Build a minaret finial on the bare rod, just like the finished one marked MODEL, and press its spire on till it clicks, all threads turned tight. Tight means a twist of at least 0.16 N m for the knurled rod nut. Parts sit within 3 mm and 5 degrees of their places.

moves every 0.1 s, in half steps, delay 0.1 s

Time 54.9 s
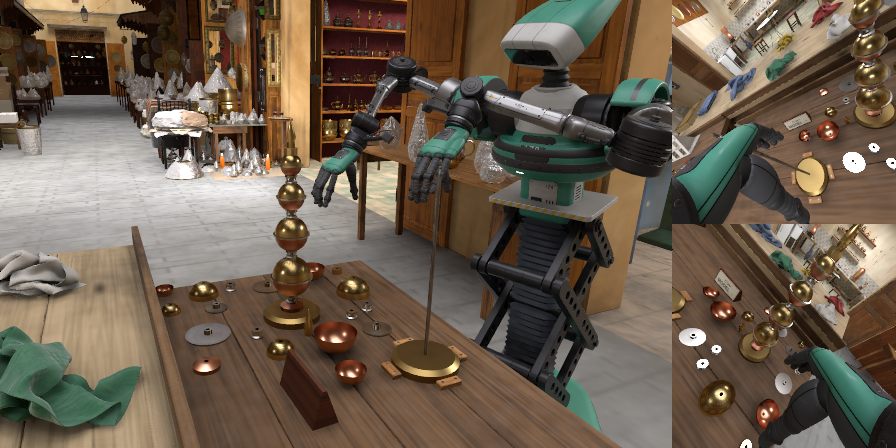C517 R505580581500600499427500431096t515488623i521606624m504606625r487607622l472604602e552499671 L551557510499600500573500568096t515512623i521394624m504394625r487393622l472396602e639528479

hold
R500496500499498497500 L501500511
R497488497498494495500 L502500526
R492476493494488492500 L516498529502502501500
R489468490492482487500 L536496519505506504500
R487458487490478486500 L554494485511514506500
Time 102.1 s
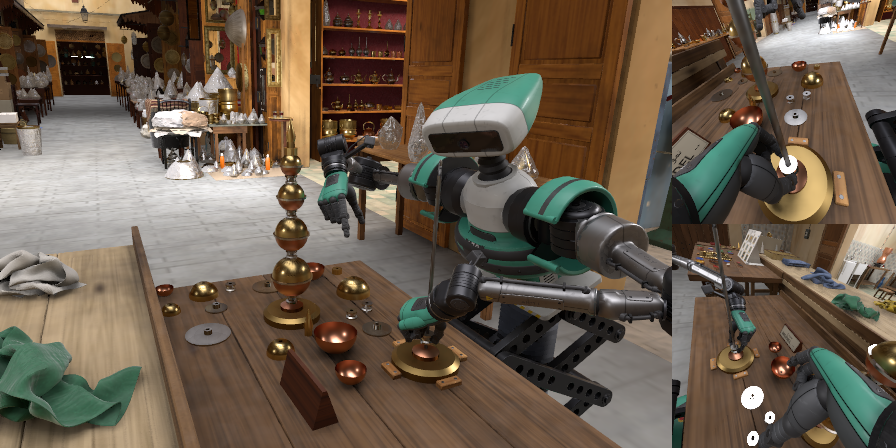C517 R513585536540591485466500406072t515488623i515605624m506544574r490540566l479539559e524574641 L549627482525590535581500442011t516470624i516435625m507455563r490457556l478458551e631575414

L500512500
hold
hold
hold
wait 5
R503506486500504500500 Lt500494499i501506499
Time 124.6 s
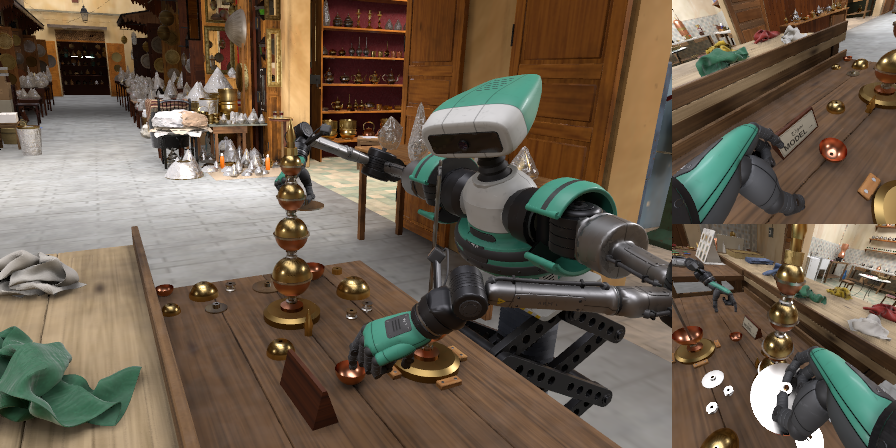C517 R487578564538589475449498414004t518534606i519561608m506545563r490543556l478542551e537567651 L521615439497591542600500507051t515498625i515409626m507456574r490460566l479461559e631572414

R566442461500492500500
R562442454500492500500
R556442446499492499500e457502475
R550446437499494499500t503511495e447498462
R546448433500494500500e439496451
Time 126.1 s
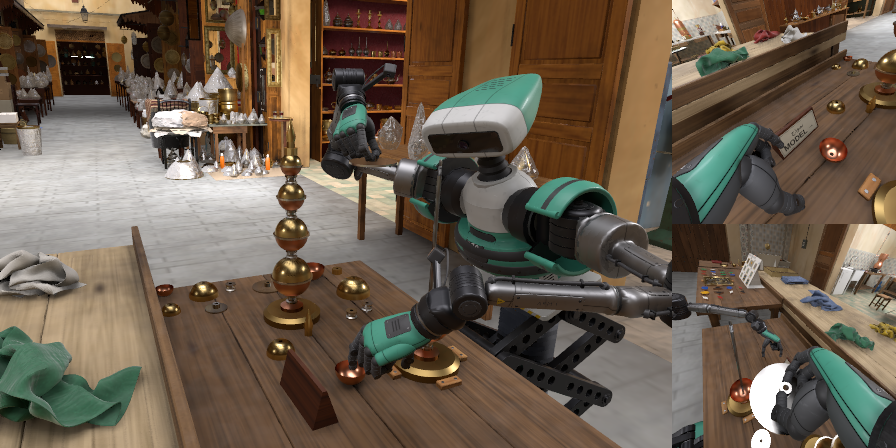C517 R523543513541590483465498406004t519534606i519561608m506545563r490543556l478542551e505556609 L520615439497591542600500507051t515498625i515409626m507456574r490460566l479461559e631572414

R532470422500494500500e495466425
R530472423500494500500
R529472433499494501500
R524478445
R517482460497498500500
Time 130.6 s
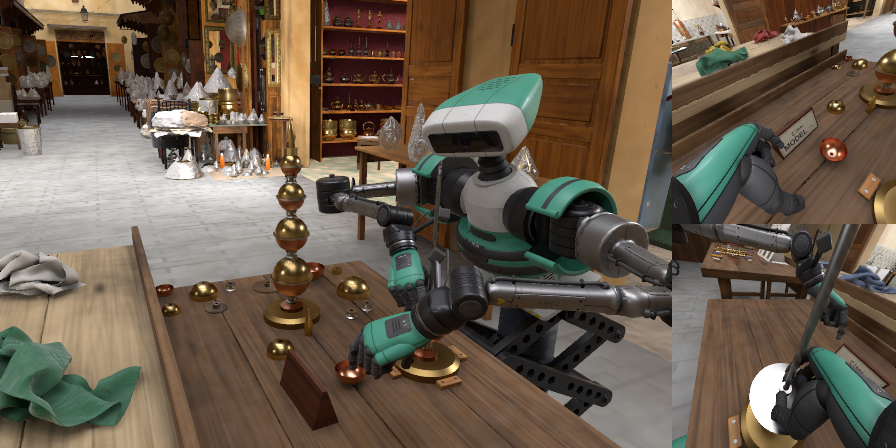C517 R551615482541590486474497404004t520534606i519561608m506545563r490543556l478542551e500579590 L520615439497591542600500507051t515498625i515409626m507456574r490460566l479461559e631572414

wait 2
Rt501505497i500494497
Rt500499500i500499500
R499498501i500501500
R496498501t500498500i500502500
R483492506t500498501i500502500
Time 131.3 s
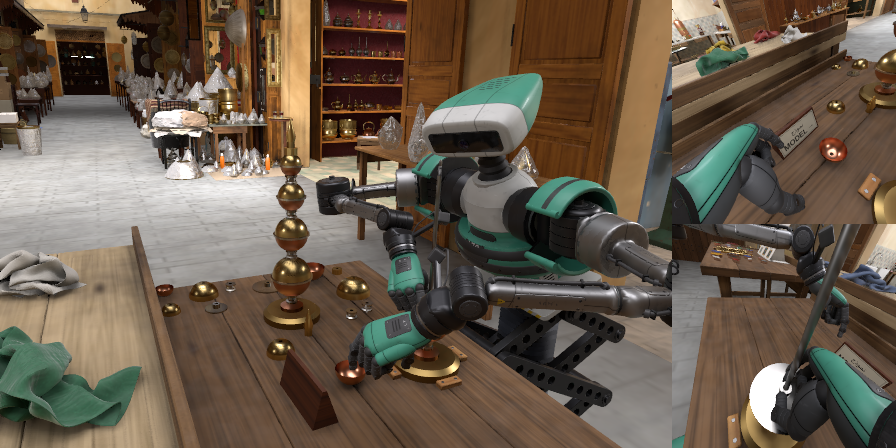C517 R551617482541590486474497404006t519533607i519562608m506545563r490543556l478542551e501580590 L521615439497591542600500507051t515498625i515409626m507456574r490460566l479461559e631572414

R466486509t500497500i500503500
R449480515t499494501i499505500m500499504r500498504l501498502
R439480522m500498507r500499504l500499503
R441490540t498496500m500498507r500498507l501498506
R448506556500498500500m500499507l500499504
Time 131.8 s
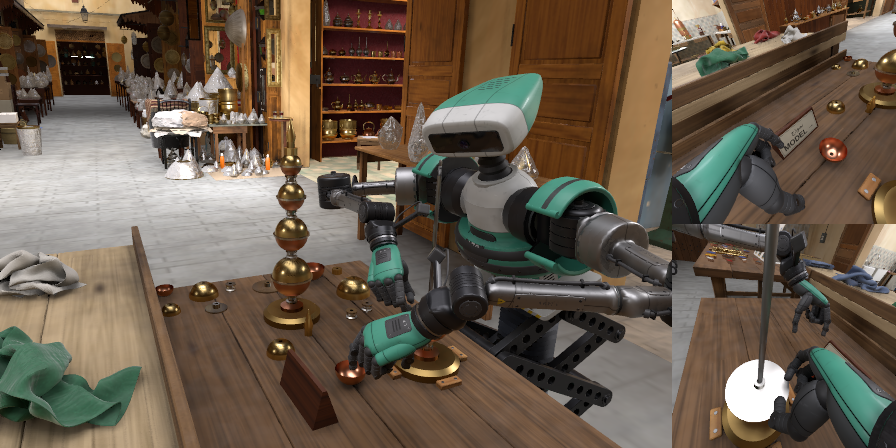C517 R537613488540590486474497404015t518526607i518568608m506543569r490541560l478540554e502578601 L520615439497591542600500507051t515498625i515409626m507456574r490460566l479461559e631572414

R460524575500496500500t499499499m500500505r500500503e523502585
R467536588500494503500r500500502l500500502
R471542595500494503500r500500502
R473542596501494501500
R471540598501494501500r500500502l500500501
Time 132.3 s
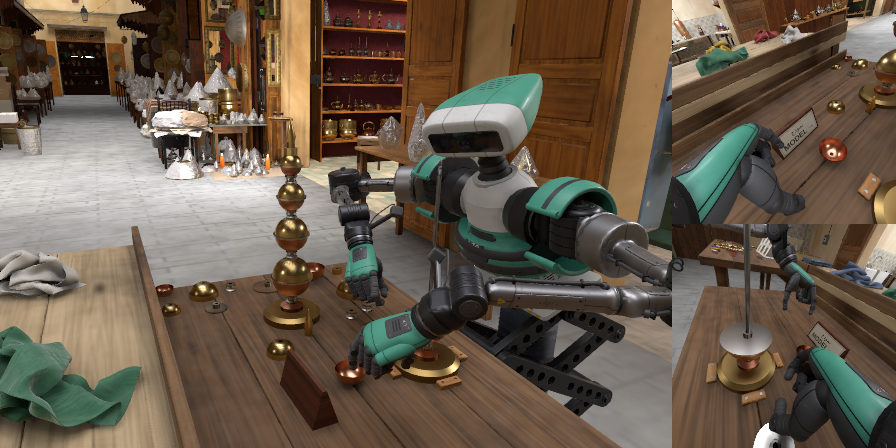C517 R529621508540591487477496403016t517525606i518568608m506543574r490541565l478540558e509579621 L520615439497591542600500507051t515498625i515409626m507456574r490460566l479461559e631572414

R470534599500494503500
R468526601500494503500
R470520602501492501500
R468512604501492501500l501499501
R467506605501494501500
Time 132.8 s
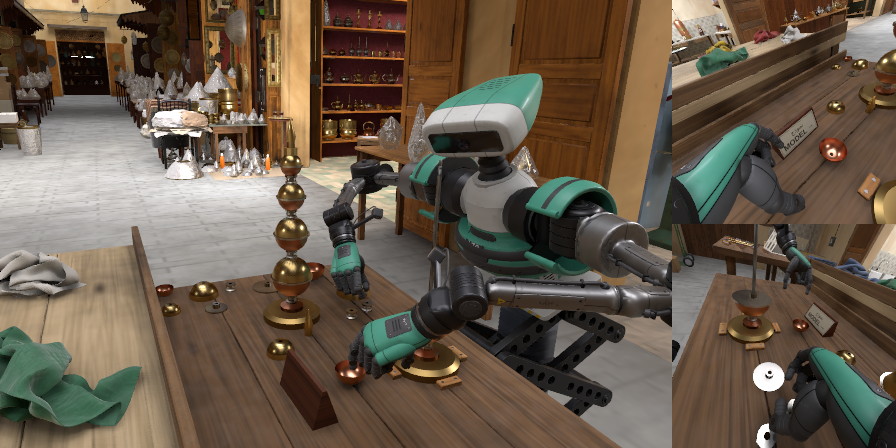C517 R520629538538592489483495402016t517525606i518568608m506543574r490541566l478539559e530575646 L521615439497591542600500507051t515498625i515409626m507456574r490460566l479461559e631572414

R467498605501494501500
R468490604501494501500
R470486599501494501500e557476528
R471484592501494501500e551486522
R477486570501494501500
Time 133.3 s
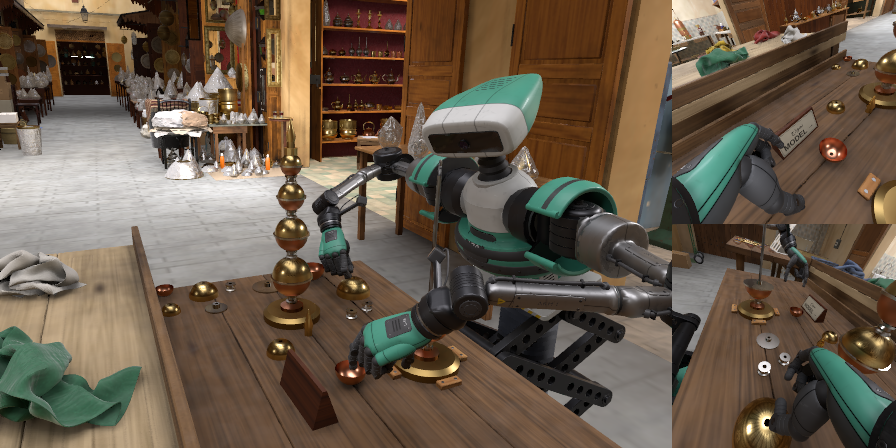C517 R511627565537593491488495401016t517525606i518568608m506543574r490541566l479539560e547567655 L521615439497591542600500507051t515498625i515409626m507456574r490460566l479461559e631572414

R485488547
R492494523
R499498507
hold
hold
Ri499500500
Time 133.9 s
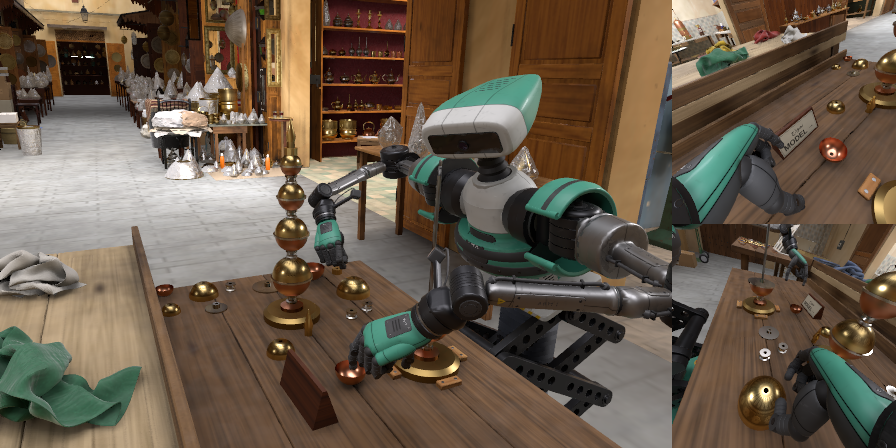C517 R509625571537593492490495401016t517525606i518568608m506543574r490541566l479539560e550567656 L520615439497591542600500507051t515498625i515409626m507456574r490460566l479461559e631572414

Rt500498504i499504506m500500505
Rt500488514i500516515m499502521
Rt500476517i502528516m498522542
Rt500470512i504529509m500555544
Rt498476504i505516502m501553528
Ri505507499m502536509
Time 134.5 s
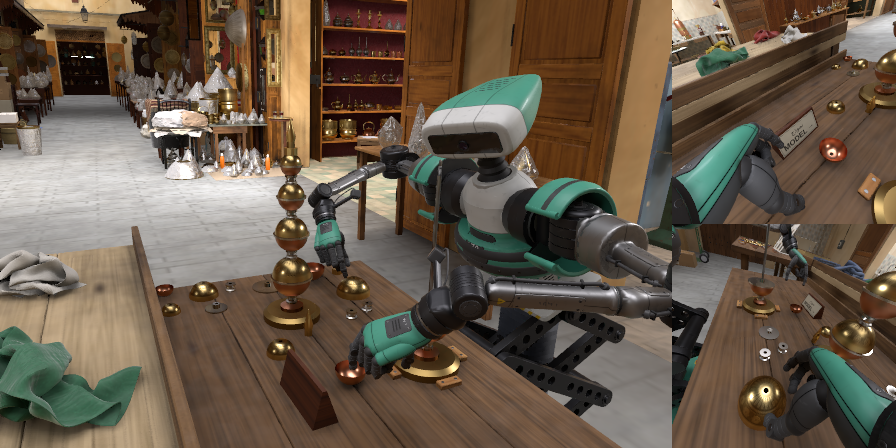C517 R509625571537593492490495401064t517502624i519597626m504565618r490541566l479539560e550567656 L521615439497591542600500507051t515498625i515409626m507456574r490460566l479461559e631572414

Rt498494499i503504499m501517500
Ri502503499m500509499
hold
R500502500
R506512500
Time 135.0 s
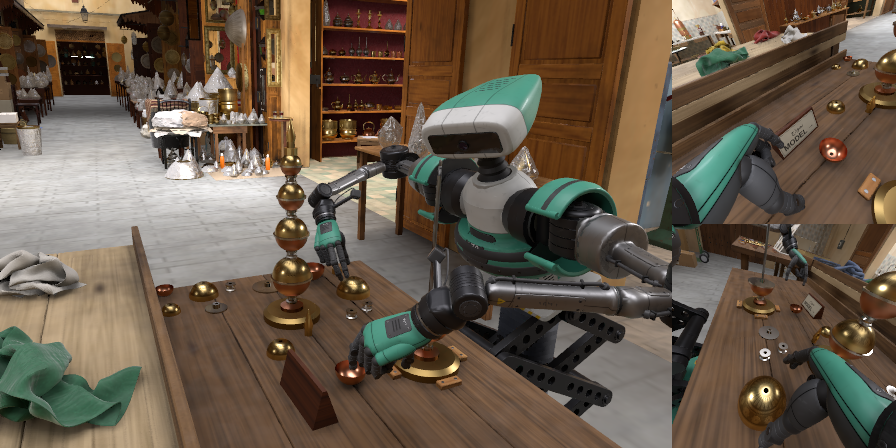C517 R509625571537593492490495401096t515488623i524606624m506606625r490541566l479539560e550567656 L521615439497591542600500507051t515498625i515409626m507456574r490460566l479461559e631572414

R513528498
R518546496
R523556494497498500500
R523550494
R517536497
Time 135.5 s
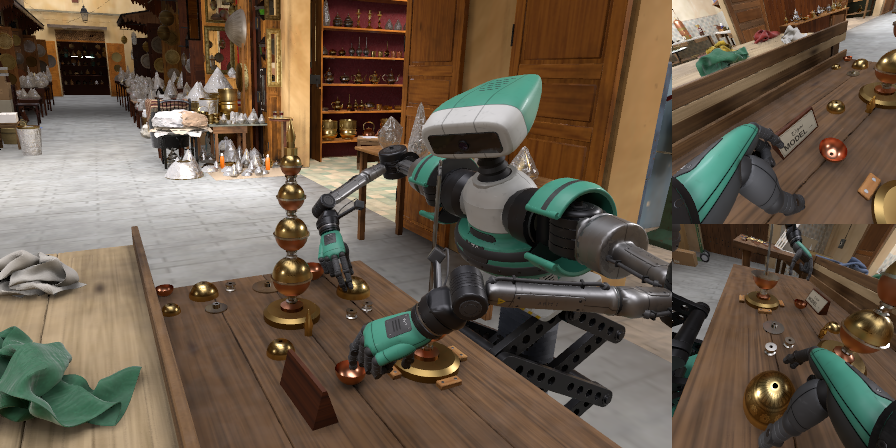C517 R513634570537593491490495401096t515488623i524606624m506606625r490541566l479539560e549567656 L521615439497591542600500507051t515498625i515409626m507456574r490460566l479461559e631572414

R508518500
R503506500
hold
hold
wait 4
Rt500510501i500492501m500495500
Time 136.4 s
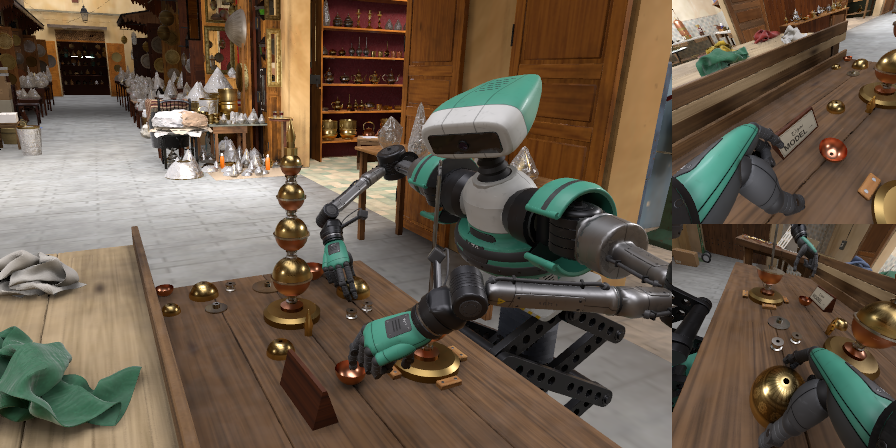C517 R515640569537592491491494401096t515488623i524606624m506606625r490541566l479539560e548567656 L521615439497591542600500507051t515498625i515409626m507456574r490460566l479461559e631572414

Rt500515501i500486501m500489500
Rt500515501i500486501m500488500
Rt500507501i500495500m500488500
Rt499506501m500499500
Rt500515501i499494501m500496500r500500497l500501498
Rt500525500i499490501m500493500l501500497
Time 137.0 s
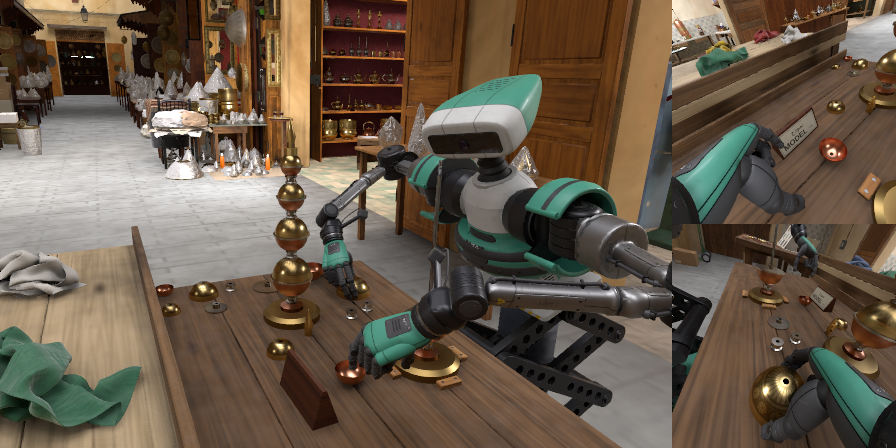C517 R515639569537593491490494401083t516497624i524594625m506596625r490541566l479539560e548567656 L521615439497591542600500507051t515498625i515409626m507456574r490460566l479461559e631572414

Rt500526500i499489501m500491500r500500497l501500497
Rt500526500i499487501m500489500r500500497l501500497
Rr500500497
R500494500r500500497l500500498
R500478500r500500497l500500498
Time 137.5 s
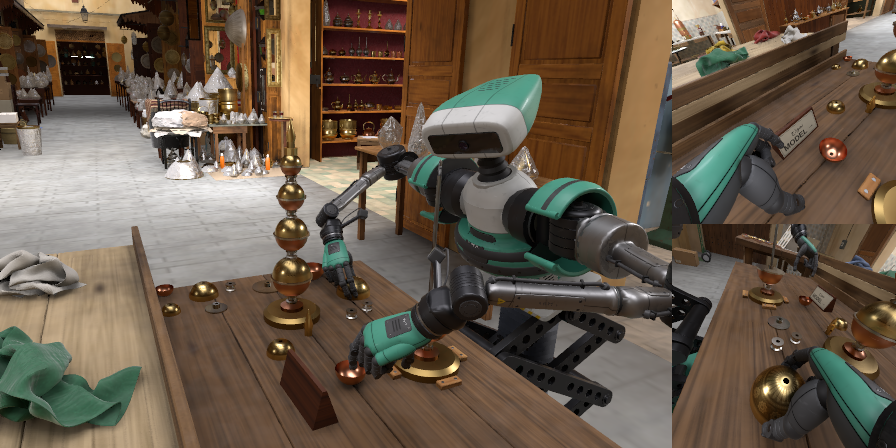C517 R515639569537593491491494401081t515499624i524594625m506596625r490541561l479539555e549567656 L521615439497591542600500507051t515498625i515409626m507456574r490460566l479461559e631572414

R500456494
R501432482r500501497l500501498
R500416466
R498412448
R499414435t502525500r499501498l500501499
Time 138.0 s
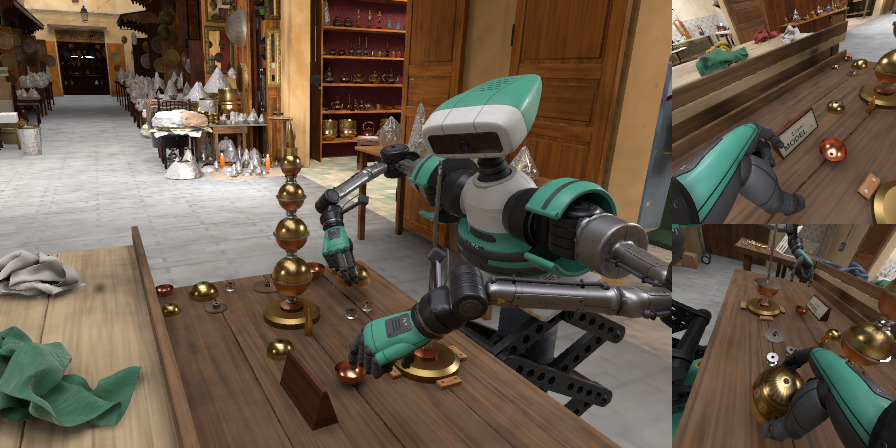C517 R515626566536593491490494401081t515499624i524594625m506597625r490541558l479540552e550566656 L521615439497591542600500507051t515498625i515409626m507456574r490460566l479461559e631572414

R498416431
R496416429
R496414429
R496414429500502500500e429506458
R498414431e427498446
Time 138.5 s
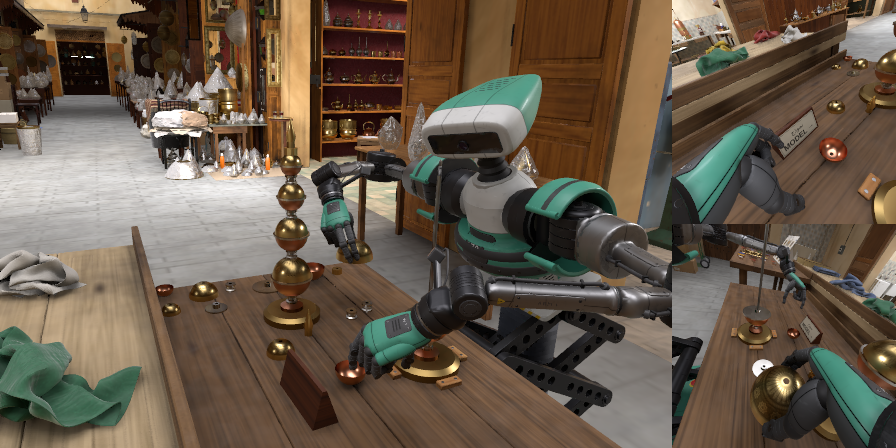C517 R514601546537593492490495401081t515499624i524594625m506597625r490542556l478541551e531570647 L520615439497591542600500507051t515498625i515409626m507456574r490460566l479461559e631572414

R499414429500500500500e427492440
R502418429
R504416431
R508416429
R513414429
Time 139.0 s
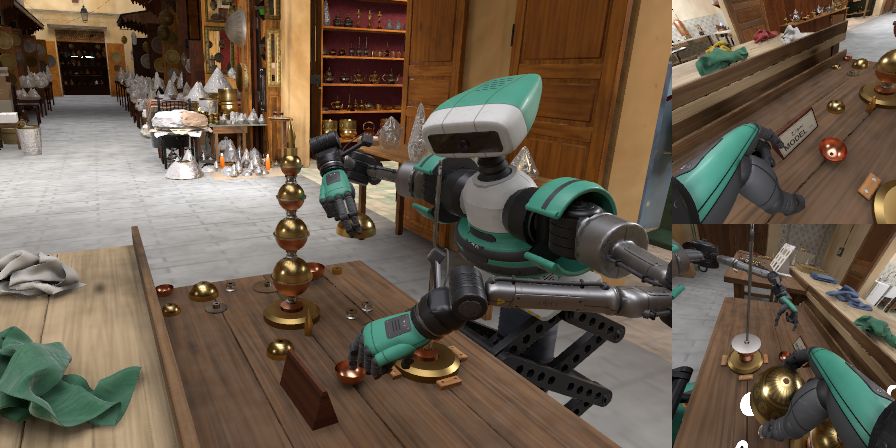C517 R514581529536593492490496401081t515499624i524594625m506597625r490542556l478541551e516568633 L520615439497591542600500507051t515498625i515409626m507456574r490460566l479461559e631572414

R518416431e458460423
R522418432e468452424
R526418430e475450422
R532420430
R536422432
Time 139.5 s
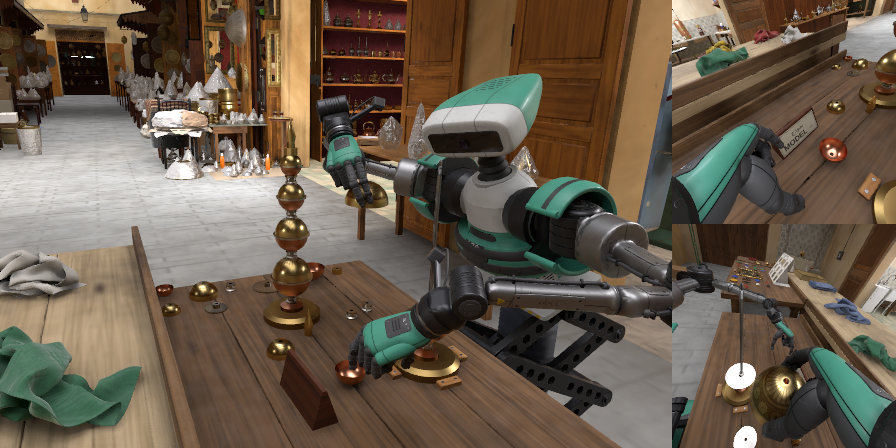C517 R520556508536593493490496401081t515499624i524594625m506597625r490542556l478541551e504554607 L520615439497591542600500507051t515498625i515409626m507456574r490460566l479461559e631572414

R538422433500502500500
R539422435
R538424436e516438426
R535430442
R529442450
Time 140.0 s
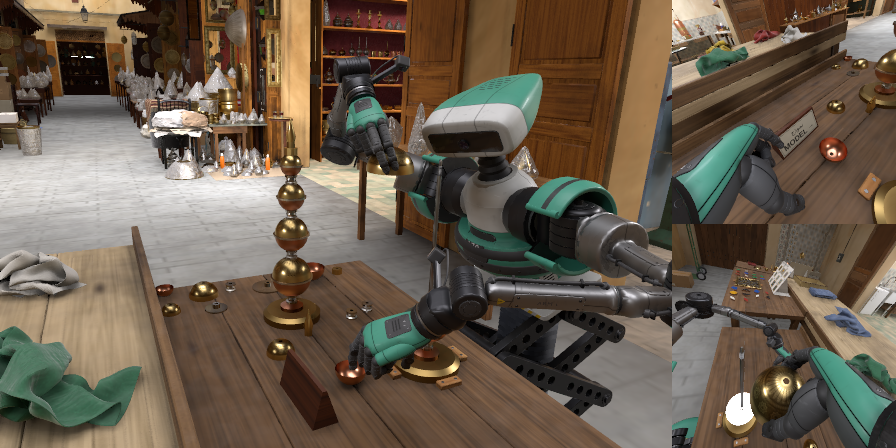C517 R529536490536593493489497401081t515499624i524594625m506597625r490542556l478541551e507539586 L520615439497591542600500507051t515498625i515409626m507456574r490460566l479461559e631572414

R521458464
R514474480
R507486493
R501496499
hold
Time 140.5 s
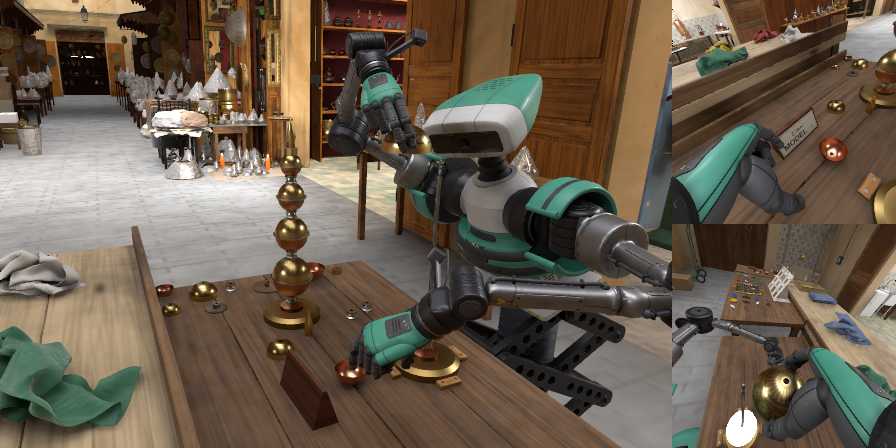C517 R534528483536593493489496401081t515499624i524594625m506597625r490542556l478541551e509535579 L521615439497591542600500507051t515498625i515409626m507456574r490460566l479461559e631572414

hold
Rt503525500m499489500r500501500l500501499
R503498503
R516500501
R533500498
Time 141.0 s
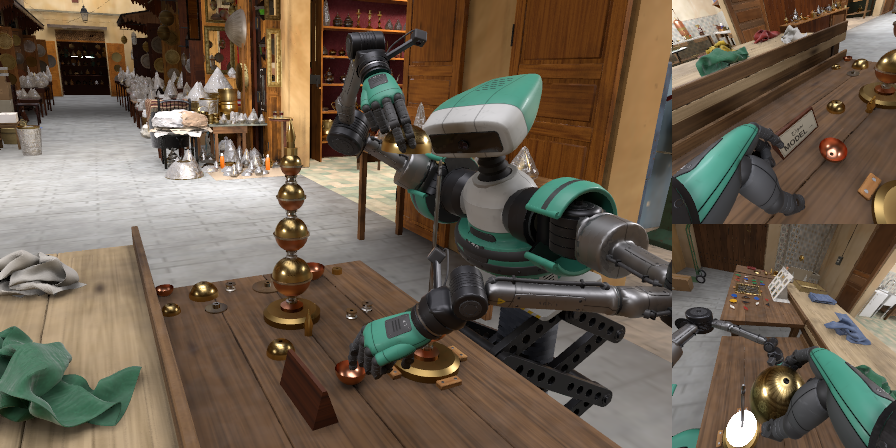C517 R534528484536593492489496401081t516499624i523594625m505596625r490543556l478542551e509535580 L520615439497591542600500507051t515498625i515409626m507456574r490460566l479461559e631572414

R551500497
R562502497
R559510497t500525500i500487501e506490503
R548522497497498500500
R527536498
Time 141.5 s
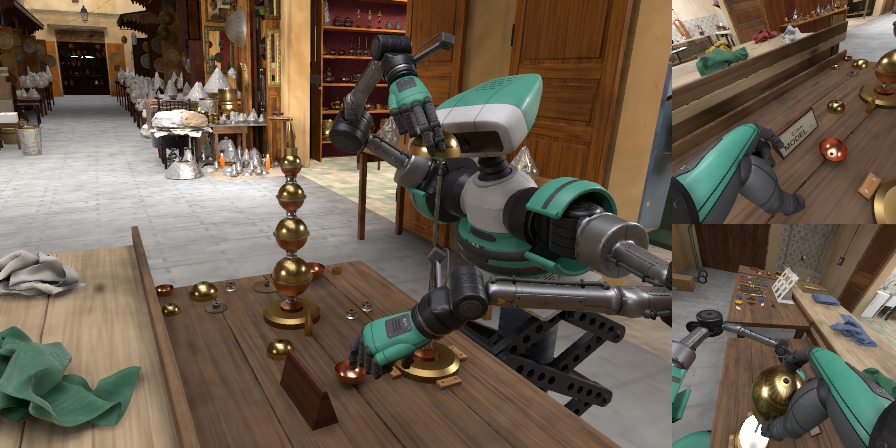C517 R549531482535593492490495401081t516499624i523594625m505596625r490543556l478542551e510533580 L521615439497591542600500507051t515498625i515409626m507456574r490460566l479461559e631572414

R508546500
R500548500
R500546500
R501536501
R501528501e494510511
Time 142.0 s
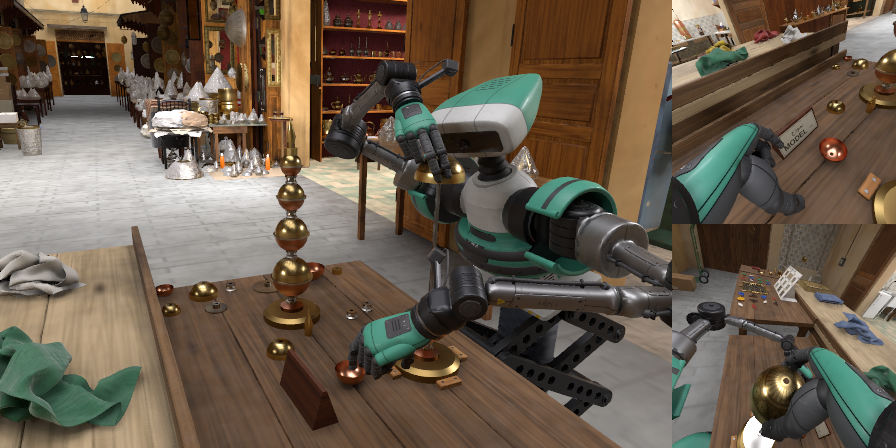C517 R550543482536593491490495401081t516499624i524594625m505596625r490543556l478542551e507538582 L520615439497591542600500507051t515498625i515409626m507456574r490460566l479461559e631572414

R499530501e496508510
R499538501t499525500m501489500e493514510
R500560500e489524514
R501580501
R499596501
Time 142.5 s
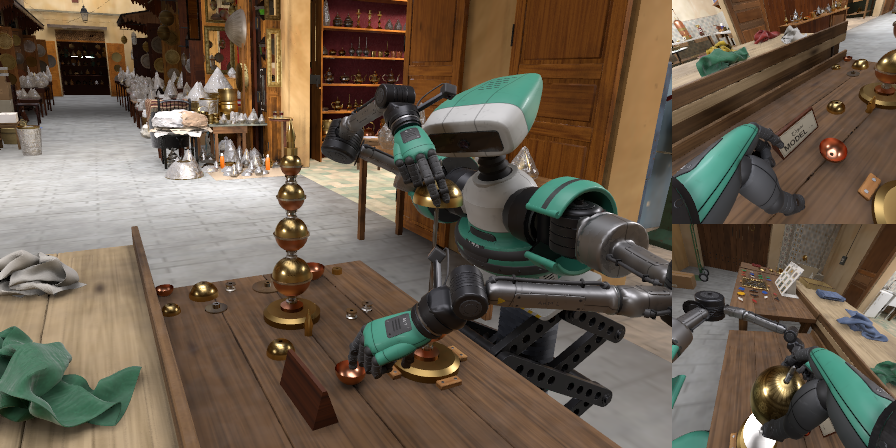C517 R550555482536593491490495401081t514499624i524594625m506597625r490543556l478542551e505542585 L521615439497591542600500507051t515498625i515409626m507456574r490460566l479461559e631572414

R500600500
R501604501t502525500e490536513
R501604501e492534514
R501604501e492538511
R501606501e492542506
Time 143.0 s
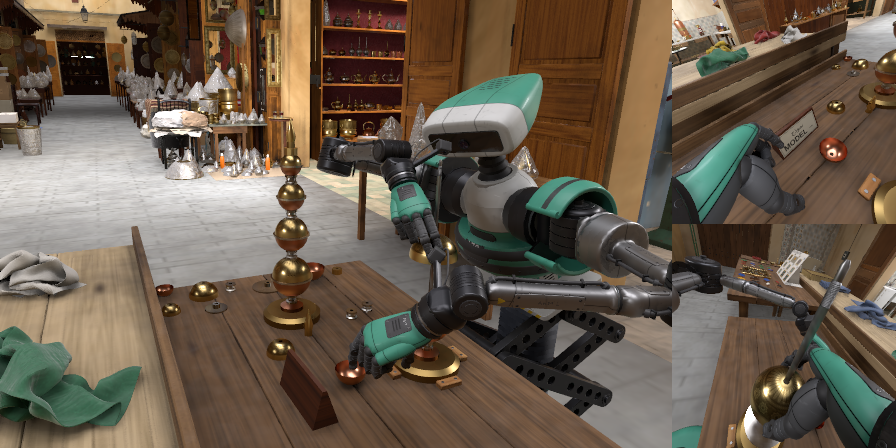C517 R550583483536593491490495401081t514499624i524594626m506597625r490543556l478542551e502553589 L521615439497591542600500507051t515498625i515409626m507456574r490460566l479461559e631572414

R500602500e493540504
R500596500t503525500m499489500e494538503
R501578501
R500560503
R499540501
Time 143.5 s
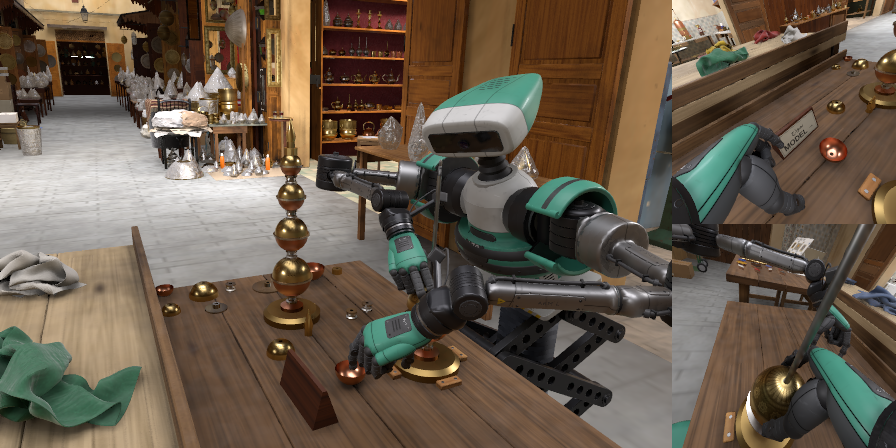C517 R550607483537593491490495401081t515499624i524594625m506597625r490543556l478542551e500564590 L521615439497591542600500507051t515498625i515409626m507456574r490460566l479461559e631572414

R500526500
hold
R501502501
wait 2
Rt500514501i499493501m500494500
R500500500t500501500i500499500m500499500
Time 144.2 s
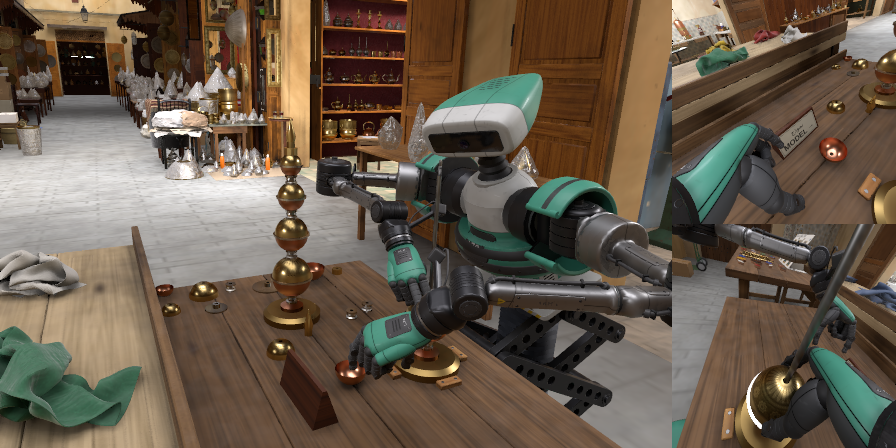C517 R549612483536593491490494401084t516497624i524596625m506598625r490543556l478542551e500567590 L521615439497591542600500507051t515498625i515409626m507456574r490460566l479461559e631572414

Rt500499500i500501500m500501500
R497498500t500499500i500501500m500502500
R484494502t500499500i500502500m500502500
R469486503t500498500i500502500m500503500
R452478506t500497500i500503500m500502500
R442474510m501500500r500499504l500499501
R444468523t499498500m500499500l501498505e505492538
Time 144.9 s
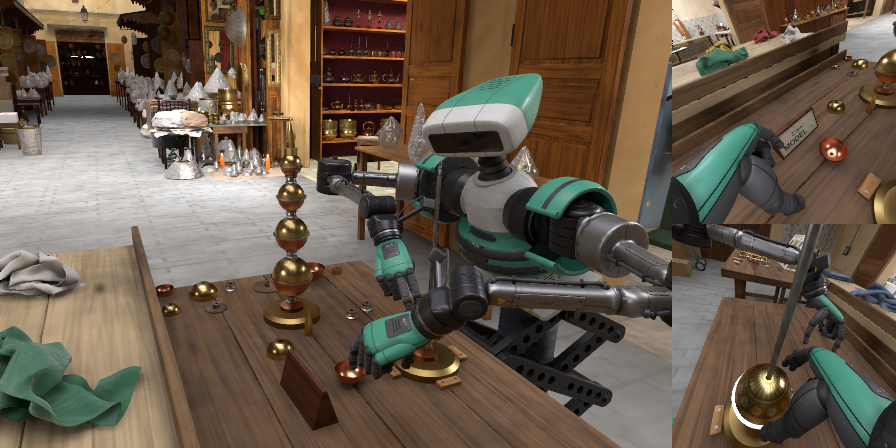C517 R540608484536593491490494401091t516494624i524599625m506601625r490542557l478542551e500567594 L520615439497591542600500507051t515498625i515409626m507456574r490460566l479461559e631572414

R451462541501498499500r500497504l501498504e508490549
R462454564501494499500t499500500r500499505l501498506e512494565
R471460581503492497500r500499505e518500576
R474482592504492499500r500500504l500500504e525508583
R474508595504492499500l500500502e532518585
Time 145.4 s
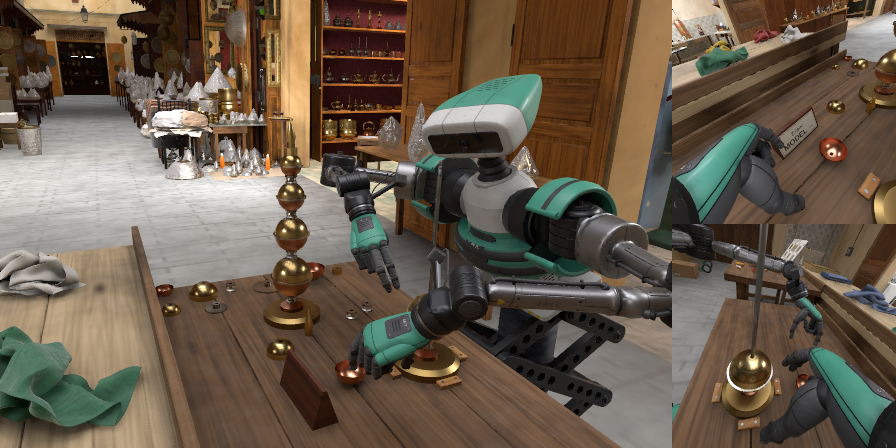C517 R530599499538592493494495400091t515494624i524600625m506600625r490540564l479539558e503566608 L520615439497591542600500507051t515498625i515409626m507456574r490460566l479461559e631572414

R477536592503492497500r500500501e538524582
R478552588503492497500
R480562581504492496500
R480566578506492497500
R479568575504490499500
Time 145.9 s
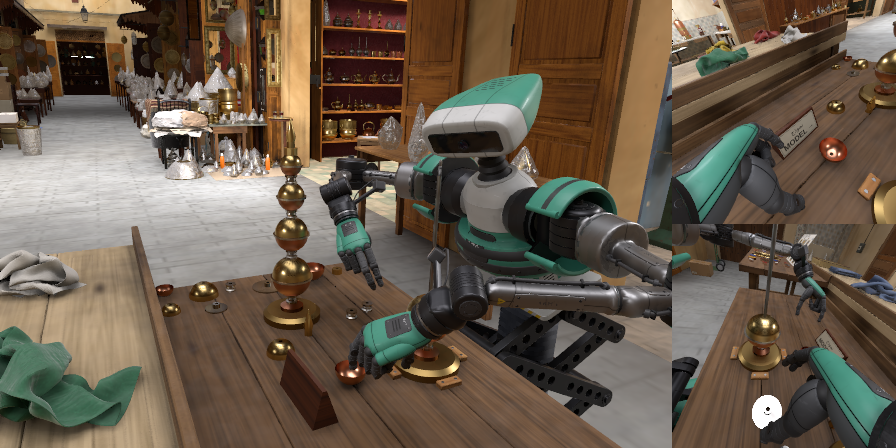C517 R524611522540592498501498400091t515494624i524600625m506600625r490540566l478539559e513572629 L521615439497591542600500507051t515498625i515409626m507456574r490460566l479461559e631572414

R481568574503492497500
R482566569503492497500
R482560564503492500500
R486546548503494500500
R492530531
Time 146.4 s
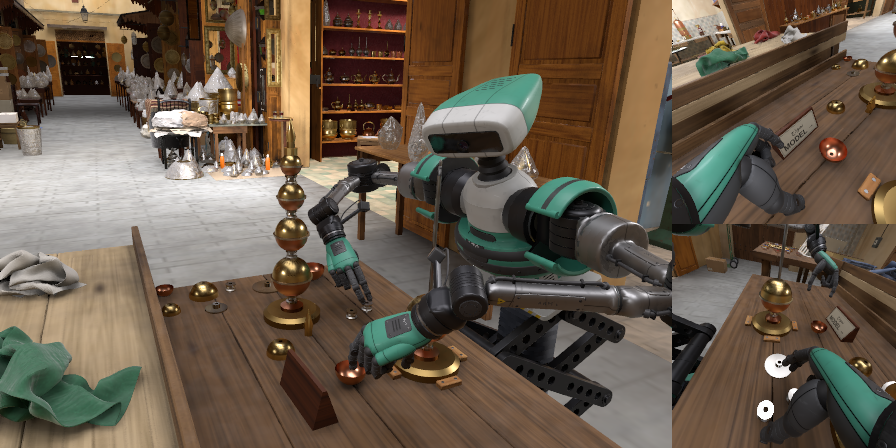C517 R519628541541591503508500400091t515494624i524600625m506600625r490540566l478539559e523575641 L520615439497591542600500507051t515498625i515409626m507456574r490460566l479461559e631572414

R496514516
hold
hold
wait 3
Rt500499500i499501500m500494500
Rt500498500i496503500m499472493
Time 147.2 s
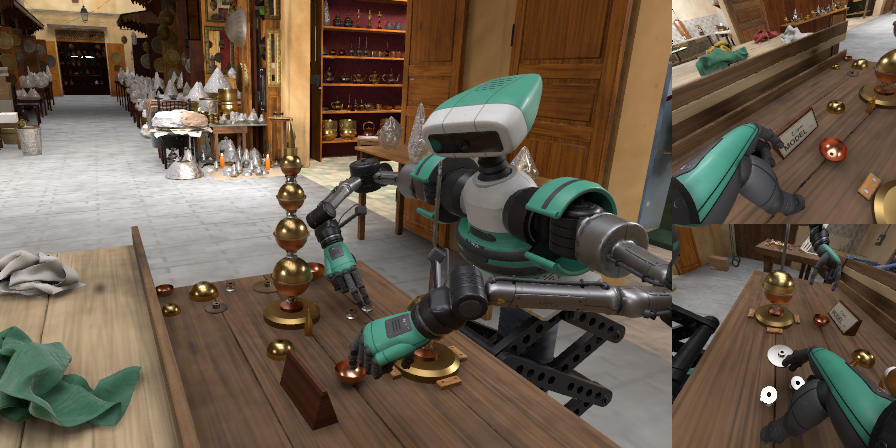C517 R518631544542591504509500400091t515494624i524600625m506600625r490540566l478539559e525576642 L521615439497591542600500507051t515498625i515409626m507456574r490460566l479461559e631572414

Rt500496499i493505499m499451472
Rt500495499i493504498m500454457
Rm501475462
hold
Rm501498493
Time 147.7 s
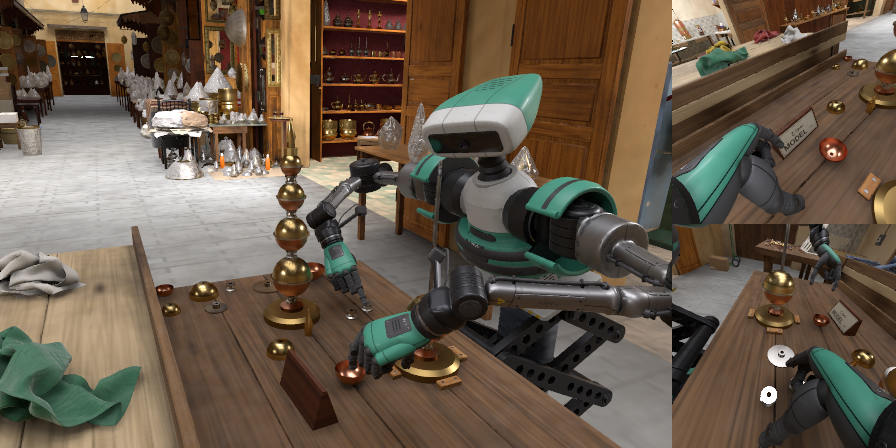C517 R518631544542591504509500400071t515488623i516603625m506545584r490540566l478539559e525576642 L520615439497591542600500507051t515498625i515409626m507456574r490460566l479461559e631572414

Rm500499495
Rt500503501i499498500m500500496
Rt500508501i499492500
R500500503t500511501i500490500
Rt500512500
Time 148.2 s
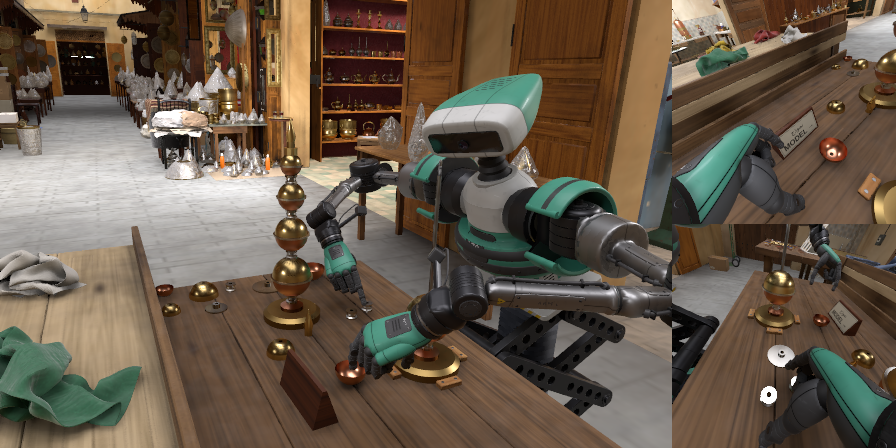C517 R518631544542591504509500400061t515493624i515594626m506544574r490540566l478539559e525576642 L521615439497591542600500507051t515498625i515409626m507456574r490460566l479461559e631572414

R500500500t500512500i500492499
Rt500513500i500489500
Rt500513500i500488500
Rt500512500i500490500
Rt500503500i500495500
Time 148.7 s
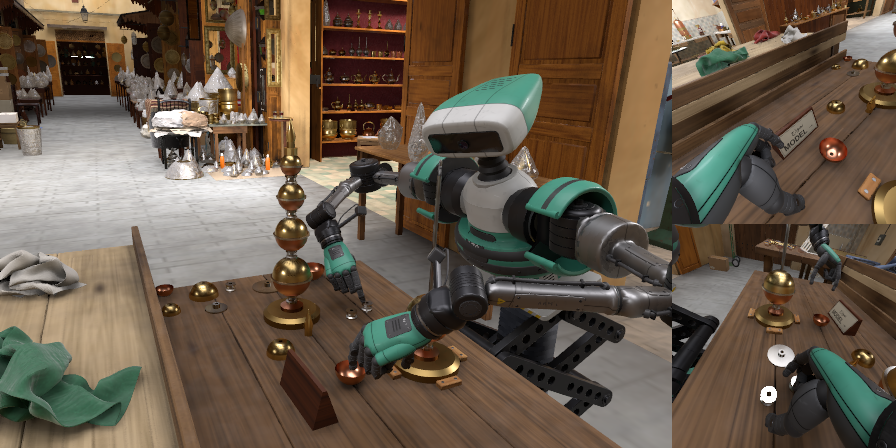C517 R518631544542591504509500400036t515511624i515580626m506544574r490540566l478539559e525576642 L520615439497591542600500507051t515498625i515409626m507456574r490460566l479461559e631572414

Rt500502500i500497500
Rt500502500
Rt500504500
Rt500505499i500493499m500500499
Rt500501500i500499500m500499500
R501500501i500501500m500500501
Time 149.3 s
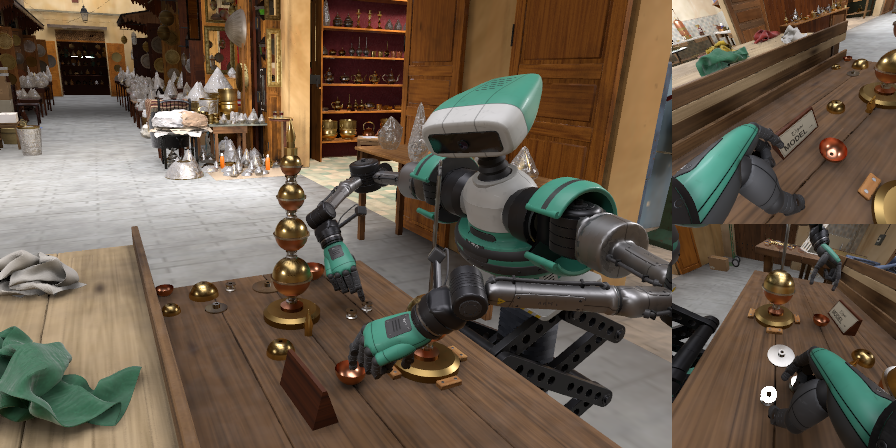C517 R518631544542591504509500400022t515520624i515572625m506544574r490540566l478539559e525576642 L521615439497591542600500507051t515498625i515409626m507456574r490460566l479461559e631572414

R504508501m500500501
R510518501
R514528500500498500500
R516532501
R516530501
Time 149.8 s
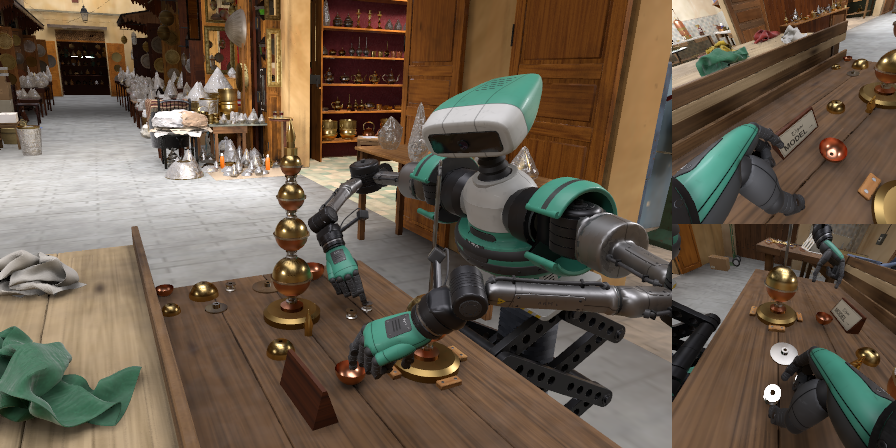C517 R520634544542591504509500400025t515519624i515574625m506543575r490540566l478539559e525576642 L521615439497591542600500507051t515498625i515409626m507456574r490460566l479461559e631572414

R510522501
R507512501499500499500
hold
hold
hold
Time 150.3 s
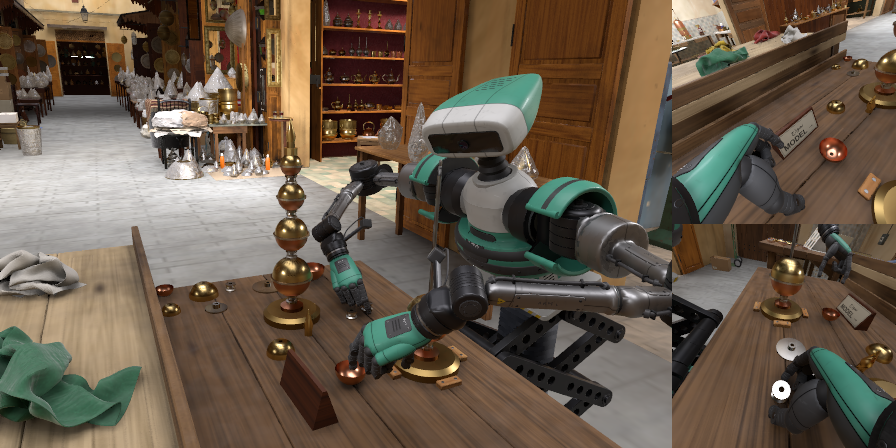C517 R523639544542590504510500400025t515519624i515574625m506543575r490540566l478539559e526577643 L520615439497591542600500507051t515498625i515409626m507456574r490460566l479461559e631572414

Rt500506500i500495500
Rt500512500i500489500
Rt500512500i500488500
R500500500t500511500i500489500
Rt500502499i500497499m500500499
Rt501506497i501493497m500500497r500500498l501501498
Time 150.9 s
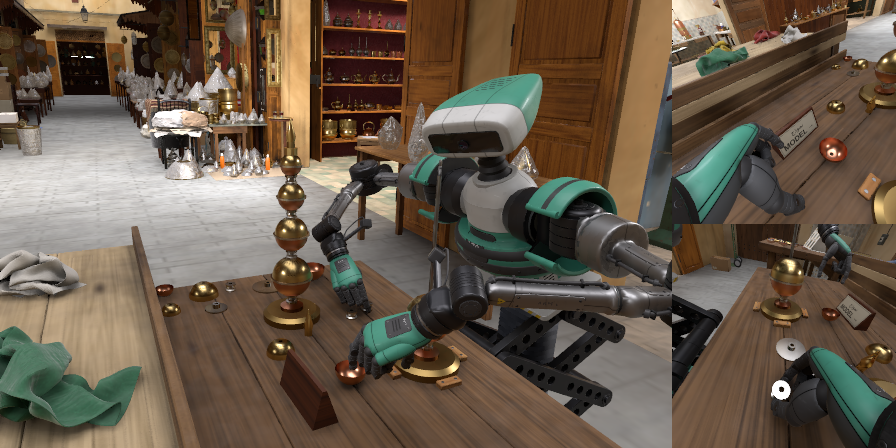C517 R523639544542591504509500400011t515529625i515565626m506543575r490540566l478539559e526577642 L521615439497591542600500507051t515498625i515409626m507456574r490460566l479461559e631572414

Rt501510496i502489496r500500497
Ri502490497m500500497l501501497
Rt501511497m500500497r500500497
R500498500i501490497m500500497r500500497l500500498
R500488500m500500497l500500498
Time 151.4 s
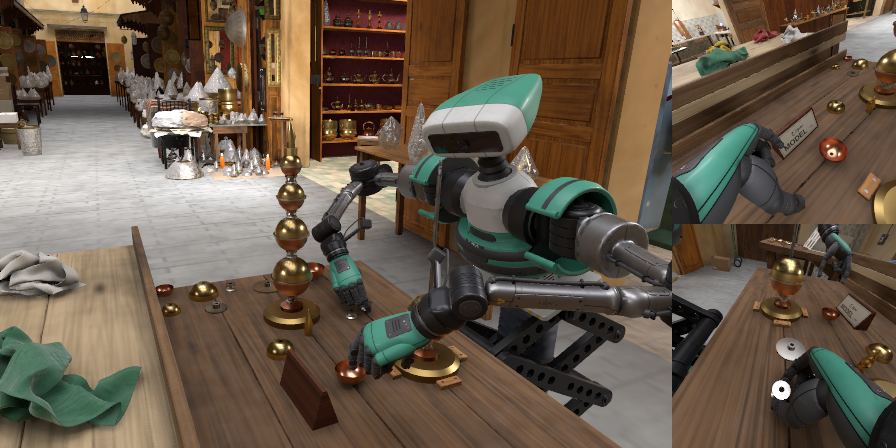C517 R523640544542591504510500400010t515529624i516564625m506544571r490540562l479540556e526577642 L520615439497591542600500507051t515498625i515409626m507456574r490460566l479461559e631572414

R500470500t501511498m500500497r500500497l500500498
R501444493
R507420482m500500497r500501497l500501498e494480497
R510406467500504500500
R514402455500508500500m500500497r500501498l500501498
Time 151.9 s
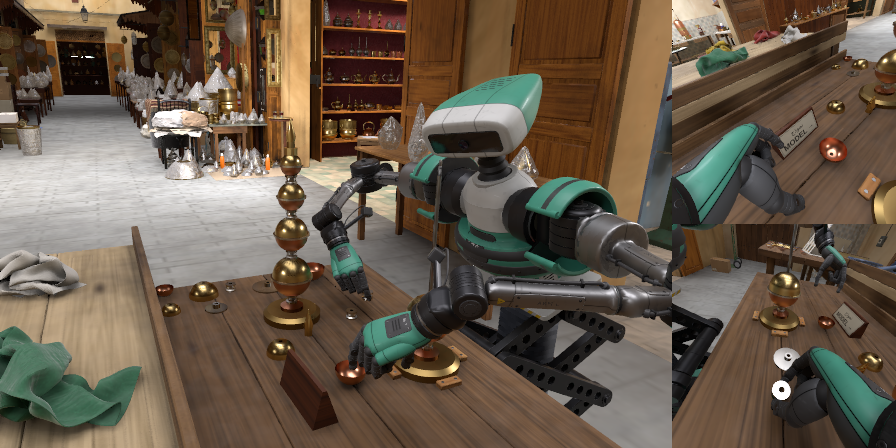C517 R523629542542591504509500400010t515529624i515564625m507544566r490540559l479540553e526575643 L520615439497591542600500507051t515498625i515409626m507456574r490460566l479461559e631572414

R515404448500508500500
R515404445500508500500
R516402443500510500500m500501499r500501499l500501499e463474461
R518402445500510500500e463468455
R515402445500510500500e463468452
